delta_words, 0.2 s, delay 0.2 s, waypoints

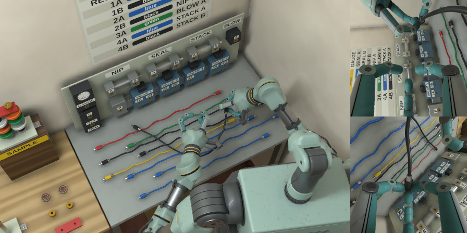R 184 1578 975, -55 80 22, -62 -57 54, 8, tips 0 -17 132, 12 7 133, -4 2 128. L 75 1533 915, 15 9 98, 42 89 -15, 29, tips 0 23 133, 19 -11 133, -19 -11 133. Base. Camera 1761, -1 86 51, 100 1 0

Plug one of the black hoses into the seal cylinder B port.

R right 0 cw 1 tipleft 1 close 8t500511491i491487489m498500503 L right 50 up 10 near 40 tipaway 3 cw 13 tipright 7 open 1i500500500m500500500 B500500500
